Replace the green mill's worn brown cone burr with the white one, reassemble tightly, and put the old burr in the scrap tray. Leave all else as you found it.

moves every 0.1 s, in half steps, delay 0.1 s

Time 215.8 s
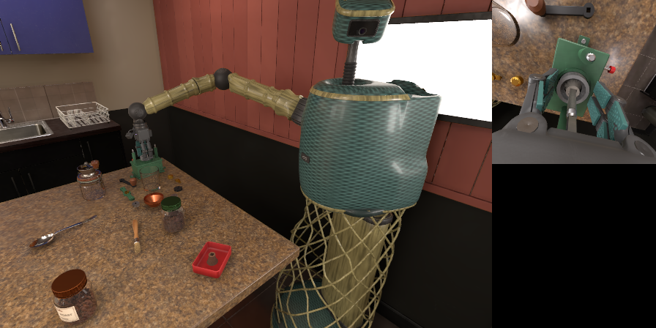C525 R365637572500600500433500574065e468548628

R502428499
R503408497
R503396495
R506398488500500500534
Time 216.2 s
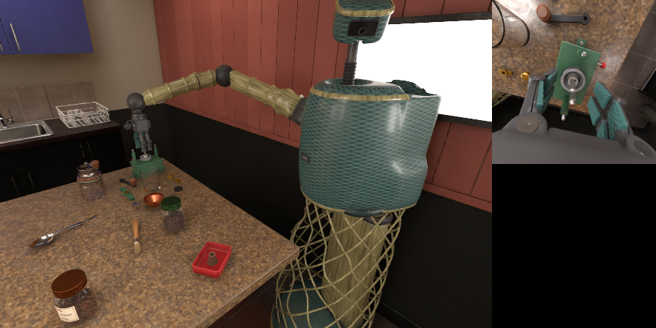C525 R365621572500600500433500574065e471542628

R520436455
R535480420
R542506399
R542512396
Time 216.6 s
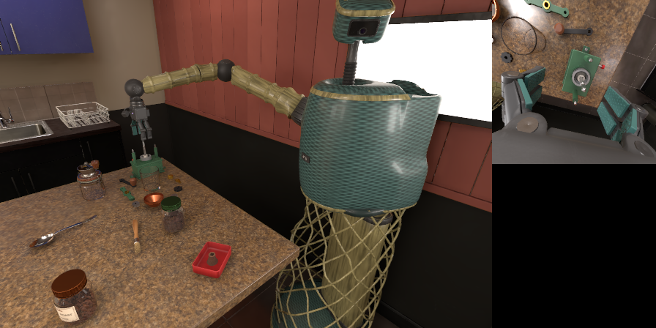C525 R370610561499600500433500574099e471536625

R543512398
R544512399
R544512399499500498500
R543512398e478492461
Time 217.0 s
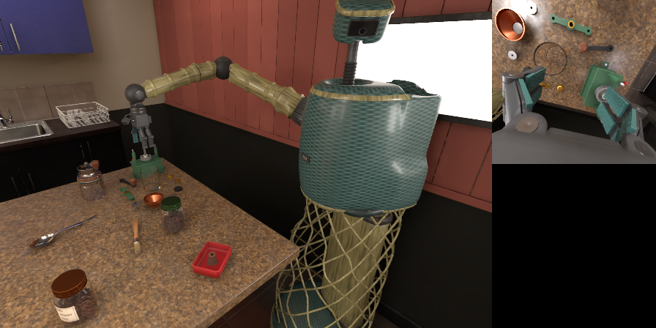C525 R380613539499600500433499574099e468533618

R543514398
R543514398
R543512398
R543512401
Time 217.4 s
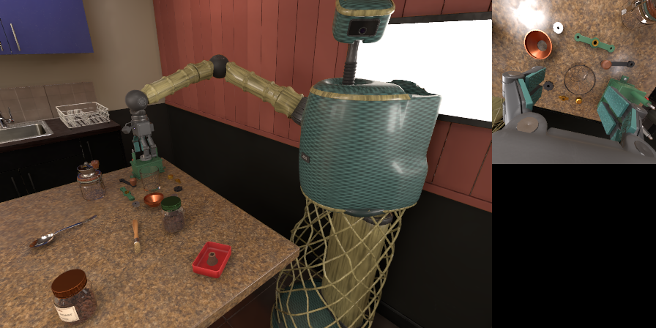C525 R389616518500600500433500574099e463530607

R541524405
R536534414
R528546433
R520552455
